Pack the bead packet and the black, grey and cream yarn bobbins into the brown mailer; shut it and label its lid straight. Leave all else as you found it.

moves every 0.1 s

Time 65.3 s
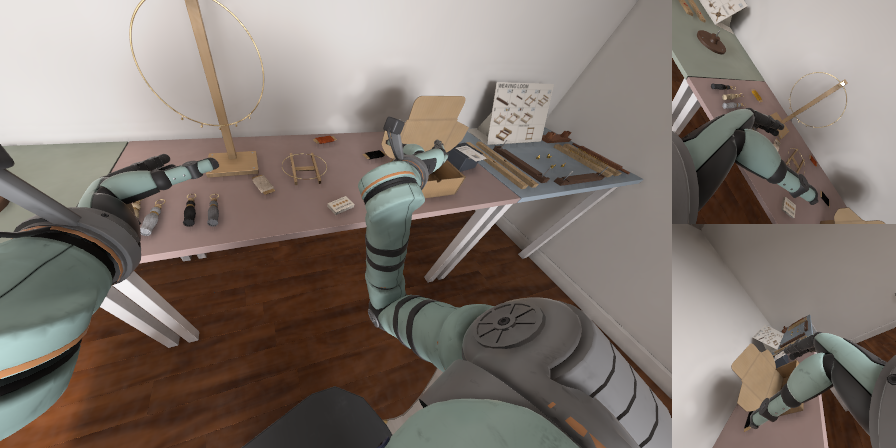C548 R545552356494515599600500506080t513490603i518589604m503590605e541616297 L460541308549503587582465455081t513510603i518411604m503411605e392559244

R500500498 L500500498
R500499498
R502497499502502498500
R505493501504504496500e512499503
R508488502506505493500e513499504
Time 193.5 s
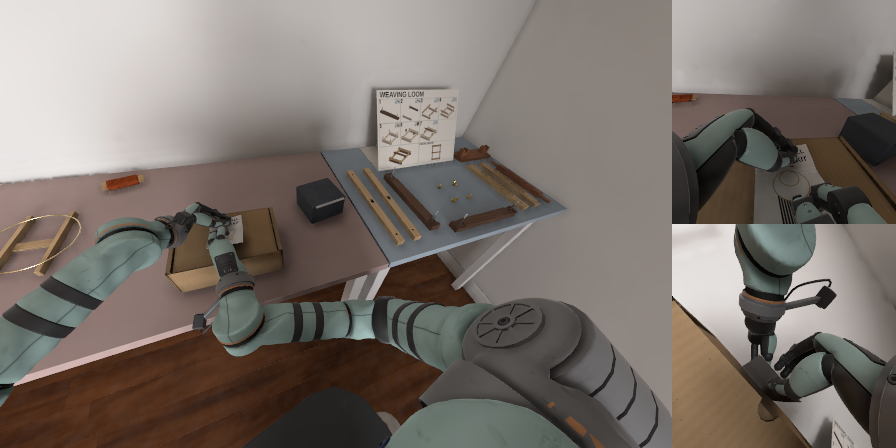C548 R449605329471550582474414544016t514525605i518554605m504553606e542618292 L444608347569561538548500412000t512467604i518460605m504461604e402588237

Rt499493499
hold
Rt498498500
Rt498500500
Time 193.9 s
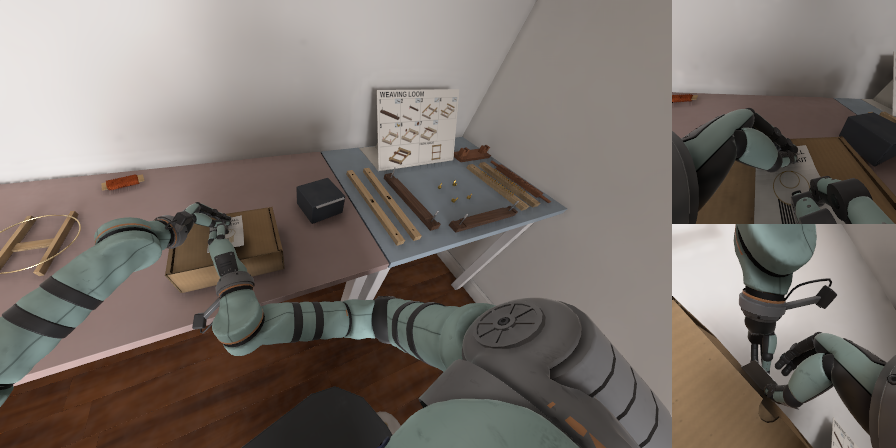C548 R449605329471550582474414543023t513519604i518555605m504555605e542618292 L444608347569561538548500412000t512467604i518460605m504461603e402588237

Rt498501500
Rt498502500
Rt499503500
Rt501503501
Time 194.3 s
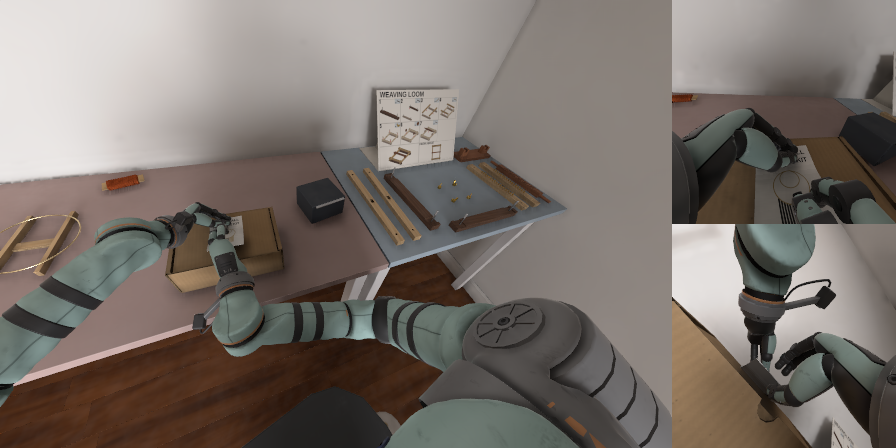C548 R449604329471550582474414543022t512521604i518555605m504555605e542618292 L444608347569561538548500412000t512467604i518460605m504461604e402588237

hold
hold
R500500500
Rt500501500
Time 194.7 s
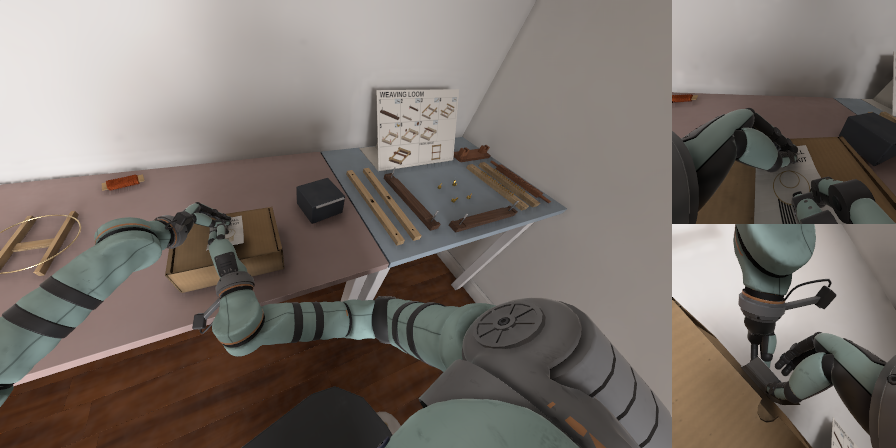C548 R449605329471550582474414544020t513523605i518555605m504555605e542618292 L444608347569561538548500412000t512467604i518460605m504461604e402588237

R500500500
hold
hold
hold
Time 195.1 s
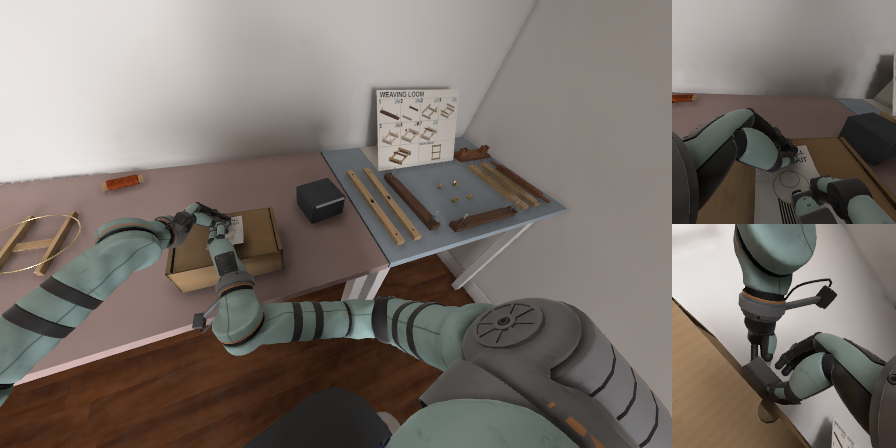C548 R449604329471550582474414544019t513523605i518555605m504555605e542618292 L444608347569561538548500412000t512467604i518460605m504461604e402588237

R503500493
R505500486
R506499483
R507499484499500500500e500502497
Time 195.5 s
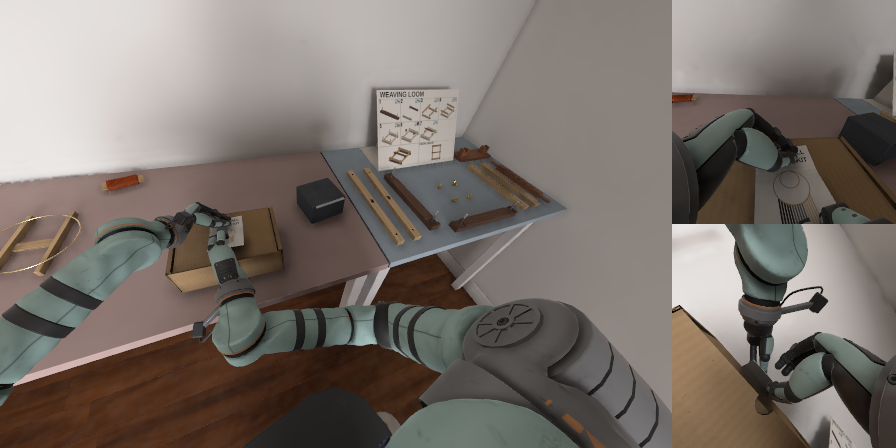C548 R451604324471550581474414544019t513523605i518555605m504555605e543620289 L444608347569561538548500412000t512467604i518460605m504461604e402588237

R511499491497501500500e502501499
R515499499495502499500
R521499510492503499500
R525499519489503500500
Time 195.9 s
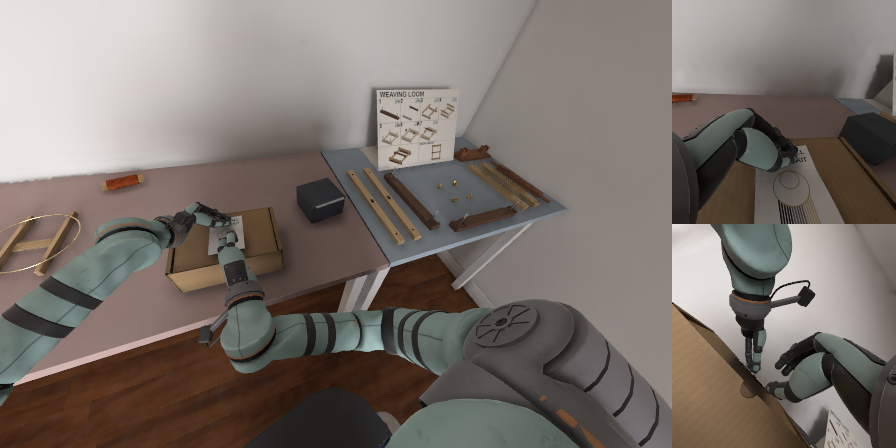C548 R458604324473557578474418551019t513524605i518555605m504556605e547621287 L444608347569561538548500412000t512467604i518460605m504461604e402588237

R526499522488504500500e512499504
R524499521489504500500
R517503515492503500500
R509508507496502499500
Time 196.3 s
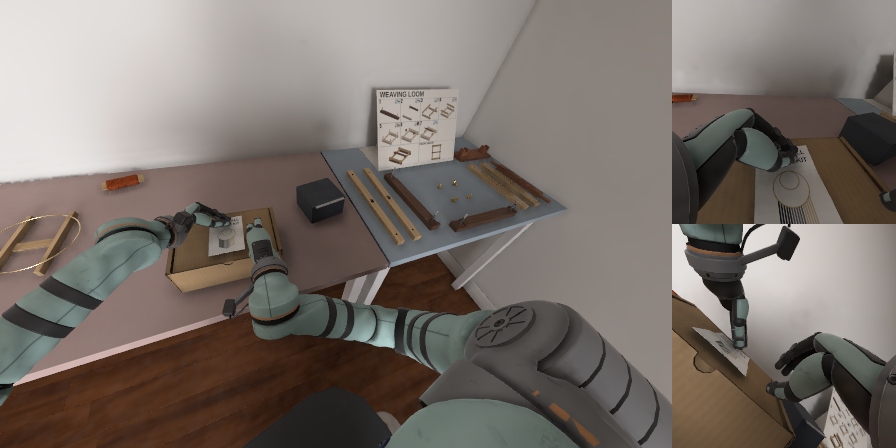C548 R467605332476569569477427565019t513524605i518555605m504556605e553621287 L444608347569561538548500412000t512467604i518460605m504461603e402588237

R504511502
R501512501500500500500
R500508500
hold
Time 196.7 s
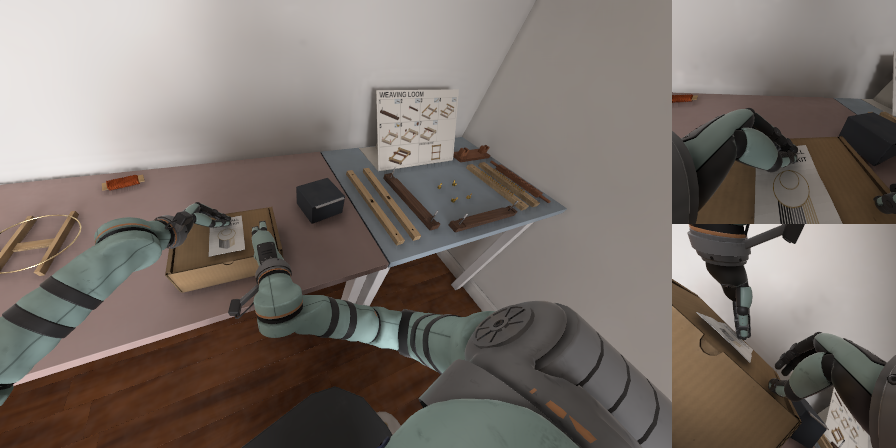C548 R468608333477569568477428566015t513528604i518555605m504556605e555622286 L444608347569561538548500412000t512467604i518460605m504461604e402588238

Rt500494501
Rt500492501
Rt500491501 L503504497
Rt500490502 L508505493
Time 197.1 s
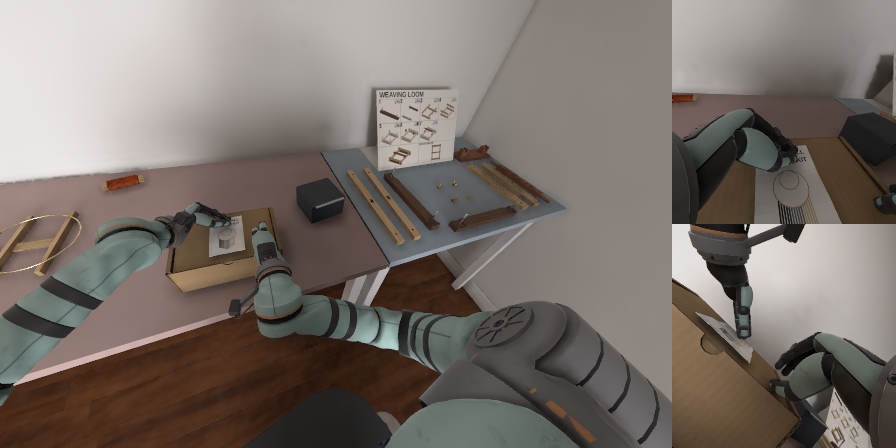C548 R468608333477569568477428566014t513528603i518555605m504556605e555622286 L444608347569561538548500412000t512467604i518460605m504460604e402588238

Rt500489502 L514505488
Rt500489503 L516505484
Rt500488503 L516505483
Rt500487503 L514506481
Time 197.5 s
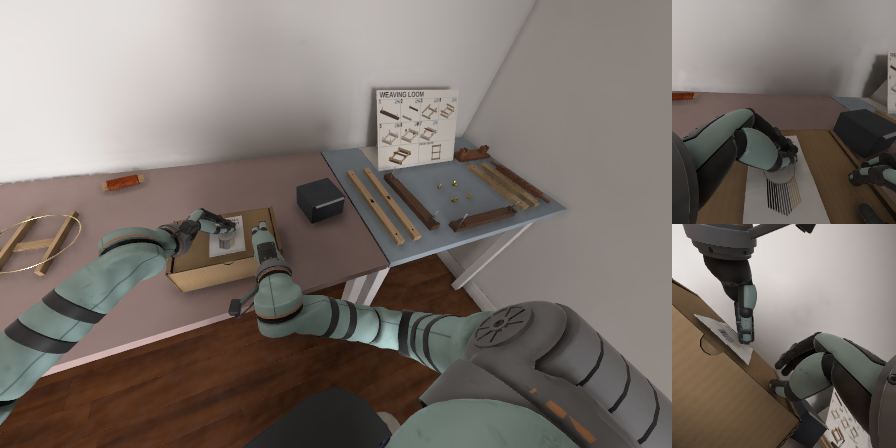C548 R468608333477569568477428566015t513528603i518555605m504556605e555622286 L448608342569561539549501413000t512467604i518460605m504459604e402592234

Rt500486502 L514506479
Rt500485502 L511505479
Rt500484502 L508505479
L504505479
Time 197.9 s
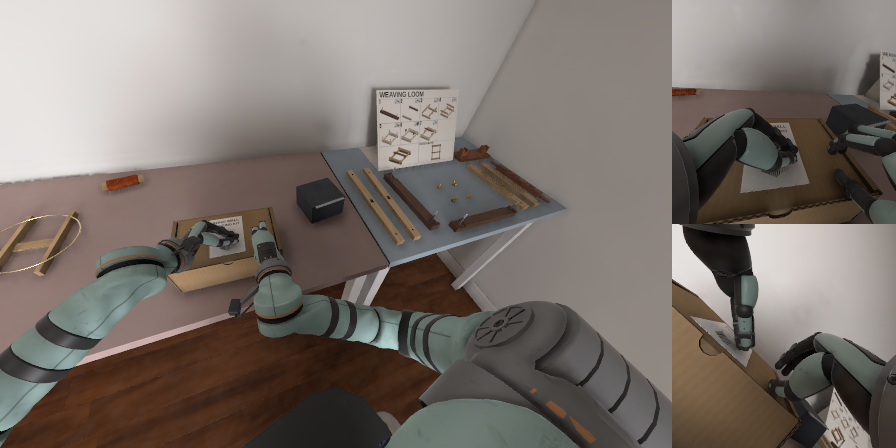C548 R468608333477569568478428566015t513527604i518555605m504556605e555622286 L452608333569561539549501413000t511467604i518460605m504459605e402596228

Rt500483502 L499505480
Rt499482502 L491505485
L484505492
Rt499481502 L484505503
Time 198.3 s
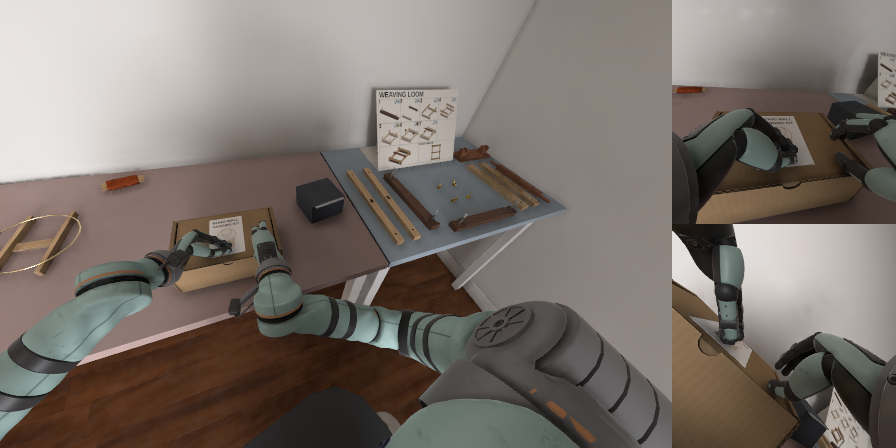C548 R468608334477569568478428566016t513527604i518555605m504556605e555622287 L450608327569561538548500412000t511467604i518460605m504461604e398596223

Rt499480502 L487504513
L489504518t500496498
Rt499479502 L492504519
L493505520
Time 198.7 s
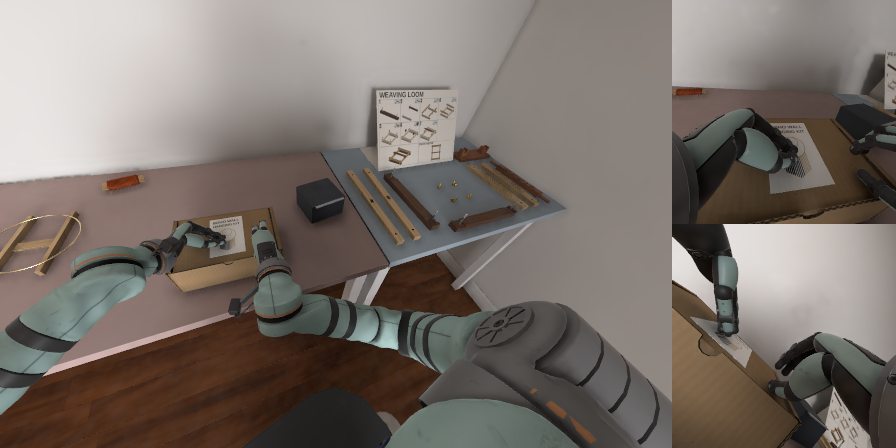C548 R468608334477569568478428565016t513527604i518555605m504556605e555622287 L444609334570561538548500412000t512469604i518461604m504465601e398593227

Rt499478502 L495505520
Rt499477502 L496505520m499493504
L499504521
R500505499t499476502 L501505521
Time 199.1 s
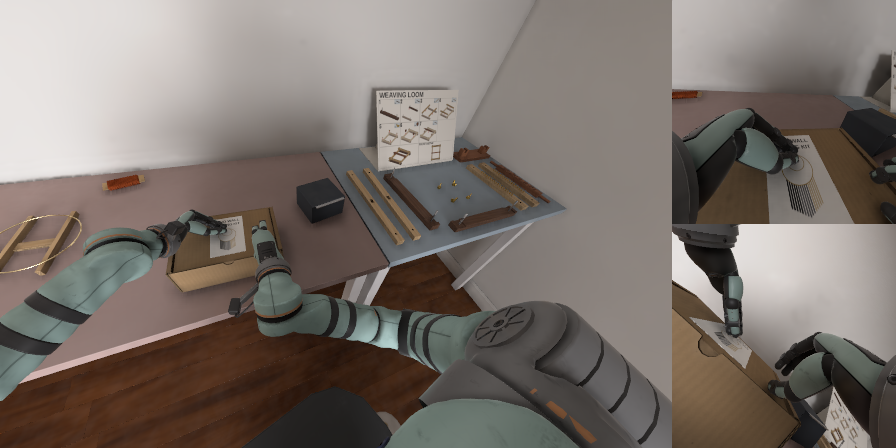C548 R468608334477569569478428565016t513526604i518555605m504556605e555622287 L442609342570561538548500412000t513469604i518461604m504467600e400589235

L502505518
Rt499475501 L502505510
hold
Rt499474501 L501505501
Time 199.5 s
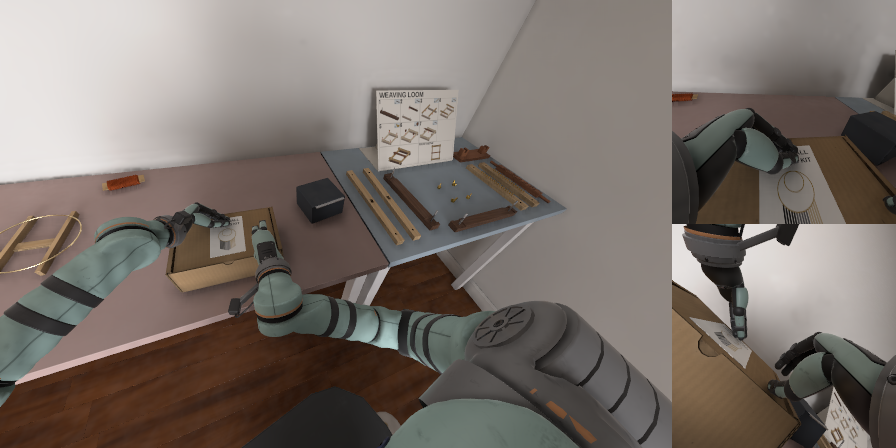C548 R468608334477569569478428565016t513526604i518555605m504556605e555622287 L442609348569561538548500412000t513469604i518461605m504468599e403588239

hold
R500503499t499473501 L502503500
R500495499 L502495500
R500485500t499470499i500504500m500503500e490496508 L501483500t499496499i501498501m499491506
R502475501t500468497i500509500m500509500e487495510 L500471498t499508502i502487503m498483506
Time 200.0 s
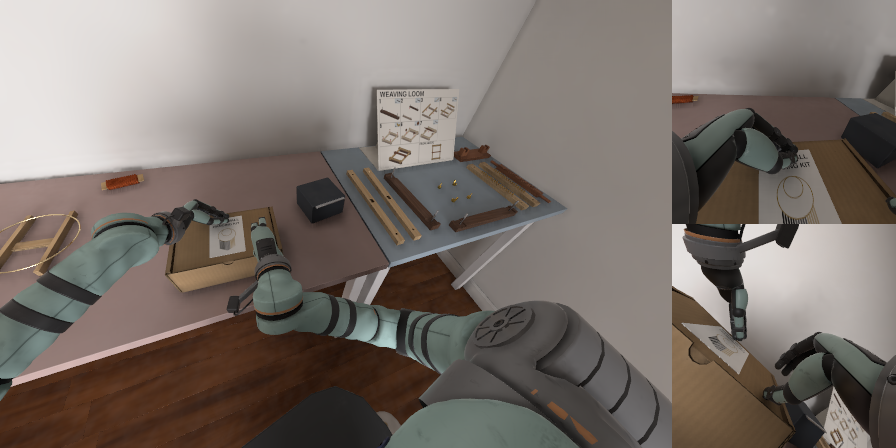C548 R468605333477570568477428566026t513517606i518555605m504556605e553621287 L443607348569562538548500412000t512468604i518460605m503462603e402586238

R507469502t500471494i500514500m500514500e489494511 L498466492t500529503i502467504m497465505
R520475510t500495499i500517500m500517500e505493513 L488467480t500541499i502456499m500458501
R533484519t500504501i500518500m500518500e525491515 L477473469t501536496i499466497
R540496525t500504502i500518500m500518500e539489515 L470485463t500521496i498477495m502481497
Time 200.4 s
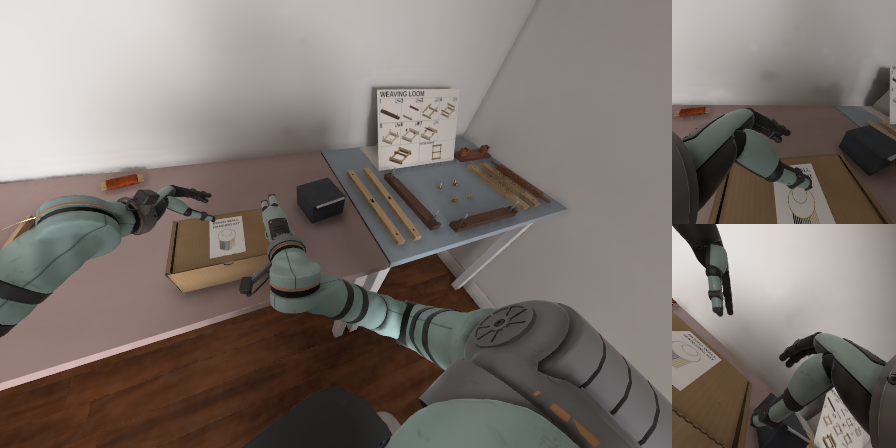C548 R477594338477570568477428566071t512492603i518575606m504575605e557619290 L437592341569562539549500413070t512503605i520422607m502419608e394580232

R543505527t500498500m500515500e547487512 L467494461t500509498m501491498
R543510527i500508499e549484509 L466500460
R542511526e548480506 L465502459
R542510526e545478504 L465503459t500499500m500499499
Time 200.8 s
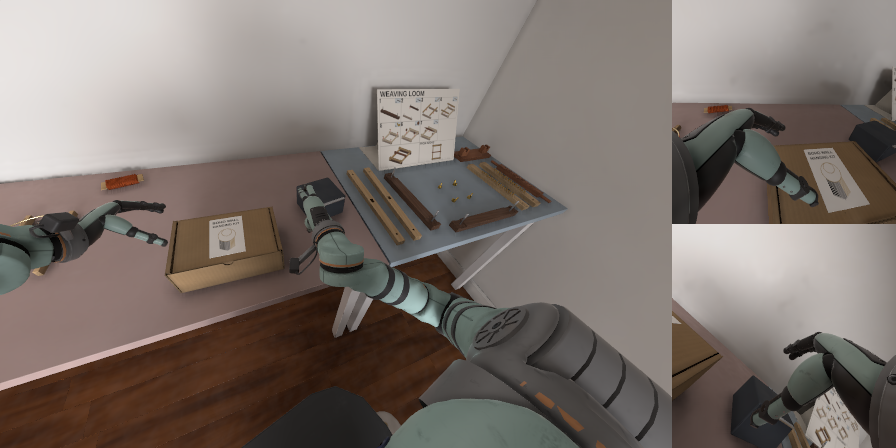C548 R495597350477570568477428566080t512490603i518588604m504590606e580613292 L421591324569562539549500413081t512512603i518414605m503411606e384577214

R541509524e539477502 L465504459
R533507520e528480502 L465504459i499497499
R523503514e516485504 L467502461
R513502507 L473500469t501500500
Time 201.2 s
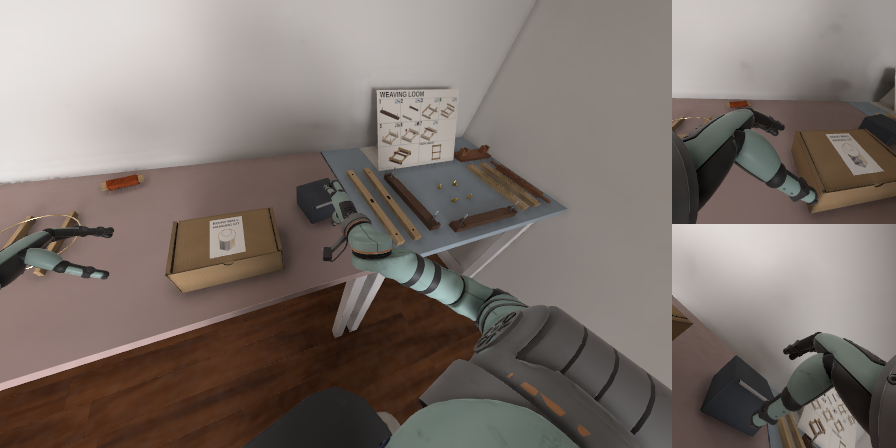C548 R509600360477570568477428566080t512490603i518588605m504590605e596604292 L406592307569562538548500413081t512511603i518412604m503410605e379572194

L480499478
L489499488
L497501495
hold
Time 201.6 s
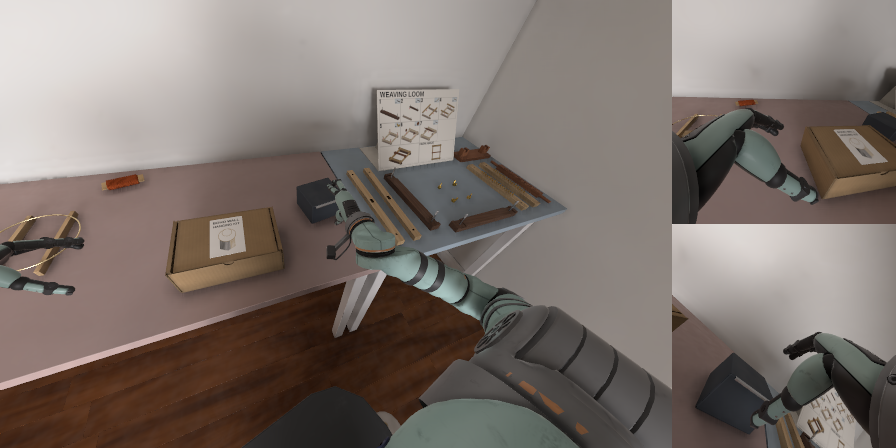C548 R510600361477570568477428566080t512490603i518588605m504590605e597603292 L401591302569561538548500412081t513511603i517411604m503410605e379570188

hold
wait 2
R501500498
L500500499
hold
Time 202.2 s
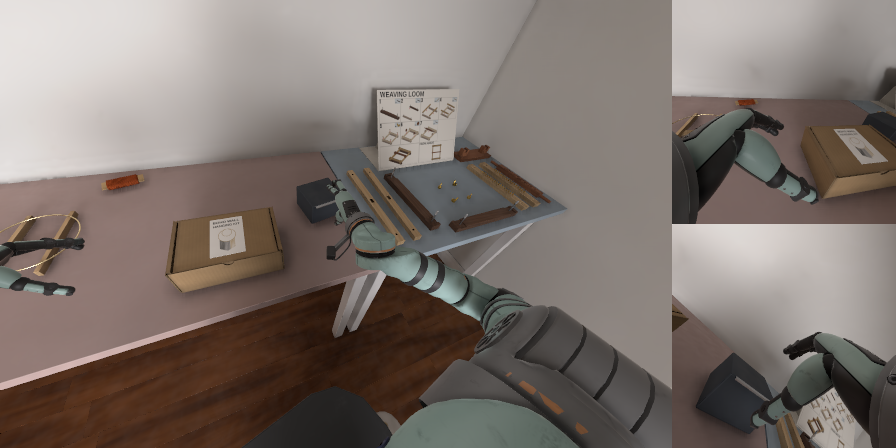C548 R510600360477570568477428566080t512490603i518588605m504590605e597603291 L400592302569561538548500412081t513510603i517411604m503410605e379570188

hold
L501500498
hold
hold
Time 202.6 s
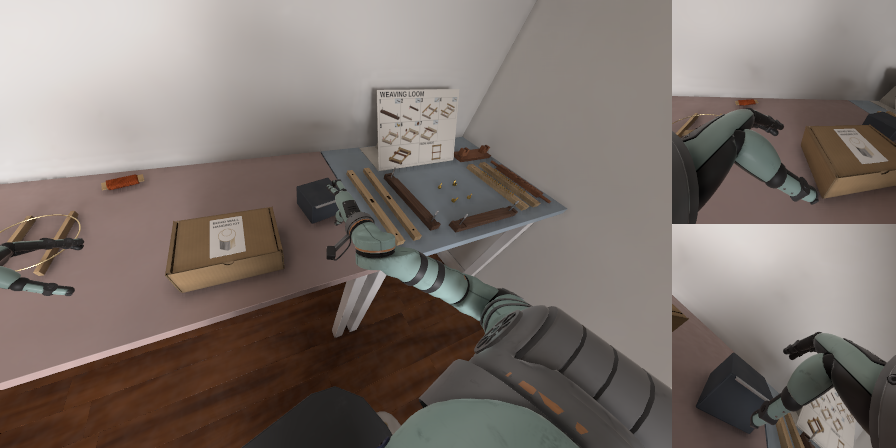C548 R510600360477570568477428566080t512490603i518588605m504590605e597603291 L400592301569561538548500412081t513510603i517411604m503410605e379570188

hold
hold
hold
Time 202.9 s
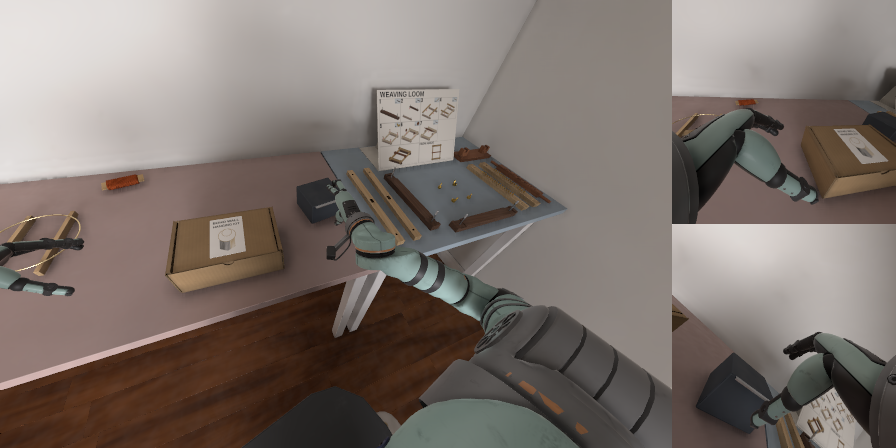C548 R510600360477570568477428566080t512490603i518588605m504590605e597603291 L400592301569561538548500412081t513510603i517411604m503410605e379570188

hold
hold
hold
hold
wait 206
done
